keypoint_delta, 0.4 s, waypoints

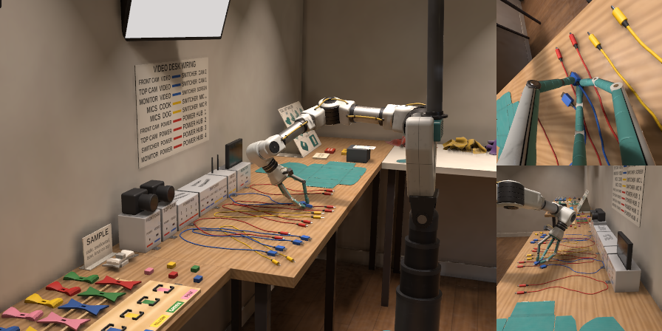R 222 700 2368, 63 77 14, -75 64 -17, 8, tips 0 -17 200, 6 4 199, -5 4 199. Base. Camera 717, 0 22 98, 100 0 0

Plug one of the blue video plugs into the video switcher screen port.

R500500500494505499506495501t500508499i496497499m500496500 B500500500
